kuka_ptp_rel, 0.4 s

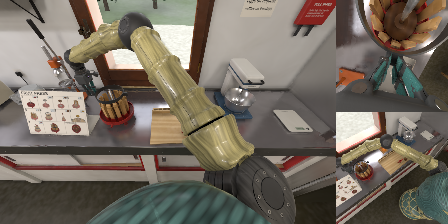R joints 114 10 35 59 141 66 -24, 971 -113 236, 0 0 -100, -76 65 -1, 13. Torso joints 771. Base. Head -40 45. Camera 114 -53 752, 54 -45 -71, -64 -77 0

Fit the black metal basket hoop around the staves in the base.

PTP_REL {A1 -0.48, A2 -0.06, A3 0.02, A4 -0.30, A5 -0.12, A6 -0.17, A7 -0.06}
GRIP(0.0)
